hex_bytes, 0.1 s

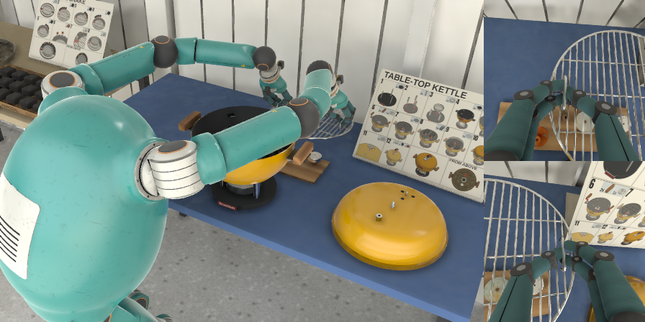R 316 836 1429, 43 85 32, 83 -24 -50, 0, tips 0 -9 145, 12 7 147, -12 -1 145. L 122 837 1544, 26 87 42, 86 -1 -50, 0, tips 0 8 145, 12 -7 146, -12 -1 144. Base. Camera 987, 0 57 82, 100 1 0

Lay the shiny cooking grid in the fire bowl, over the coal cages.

870838744800800800FFF8008008008008008008008008008647FF744800800800FFF800800800800800800800800800800800800
